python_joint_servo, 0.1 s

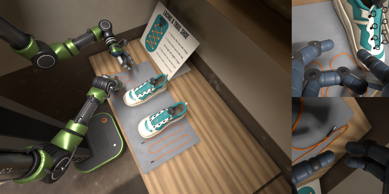R joints -41 -8 95 -4 -55 -81, 374 133 73, -2 77 -64, -71 44 54, 14, tips 0 -16 129, 12 15 131, -12 15 130. L joints 14 3 85 72 -106 44, 512 129 135, 37 -61 -70, -53 -76 39, 15, tips 0 34 145, 12 -18 147, -12 21 97. Torso joints 743. Base. Camera 356 -367 800, 19 36 -91, 88 -47 0
right.servo_j([-0.715, -0.139, 1.664, -0.077, -0.957, -1.421])
right.gripper.move(0.014)
right.move_thumb(0.000, -0.016, 0.129)
right.move_index(0.012, 0.015, 0.131)
right.move_middle(-0.012, 0.015, 0.130)
left.servo_j([0.249, 0.051, 1.488, 1.258, -1.855, 0.769])
left.gripper.move(0.015)
left.move_thumb(0.000, 0.034, 0.145)
left.move_index(0.012, -0.018, 0.147)
left.move_middle(-0.012, 0.021, 0.097)
torso.move(0.743)
base.move(0.000, 0.000, 0.000)

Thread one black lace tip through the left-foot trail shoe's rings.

right.servo_j([-0.705, -0.153, 1.698, -0.099, -0.943, -1.621])
right.move_thumb(0.000, -0.017, 0.129)
right.move_index(0.012, 0.015, 0.130)
left.servo_j([0.250, 0.048, 1.495, 1.262, -1.855, 0.763])
left.move_index(0.012, -0.017, 0.147)
